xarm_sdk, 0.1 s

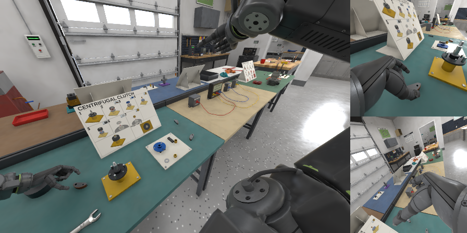R 388 -445 534, 90 4 -44, 6 -100 3, 81, tips 13 -10 103, 18 89 104, 3 90 105, -11 90 102, -24 88 86. L 601 88 56, -46 -50 -73, -74 68 0, 32, tips 13 -8 105, 13 -71 105, 5 -36 63, -8 -34 55, -18 -33 50. Base. Camera 120 -60 544, 63 -55 -55, -66 -75 0
right.set_servo_cartesian([388.2, -445.1, 534.1, 176.7, -63.7, 6.4])
right.set_gripper_position(850)
right.move_thumb(12.5, -10.4, 103.3)
right.move_index(17.8, 89.0, 104.3)
right.move_middle(3.3, 89.6, 105.3)
right.move_ring(-10.6, 89.9, 102.2)
right.move_little(-23.7, 87.9, 85.8)
left.set_servo_cartesian([601.1, 87.9, 56.0, -180.0, -43.0, -132.5])
left.set_gripper_position(341)
left.move_thumb(12.7, -8.4, 104.7)
left.move_index(13.0, -70.6, 105.2)
left.move_middle(5.0, -36.2, 62.6)
left.move_ring(-8.4, -33.7, 55.5)
left.move_little(-18.1, -32.6, 50.1)
base.move(0.0, 0.0, 0.0)

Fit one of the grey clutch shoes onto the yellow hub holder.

right.set_servo_cartesian([388.2, -445.2, 534.1, 176.6, -63.7, 6.4])
left.set_servo_cartesian([600.7, 88.7, 48.2, -180.0, -43.0, -132.5])
left.set_gripper_position(299)
left.move_thumb(12.7, -12.4, 104.7)
left.move_index(13.0, -66.6, 105.2)
left.move_middle(5.1, -36.2, 62.7)
left.move_ring(-8.5, -33.7, 55.6)
left.move_little(-17.9, -32.6, 50.2)
base.move(-0.1, 0.1, 0.0)
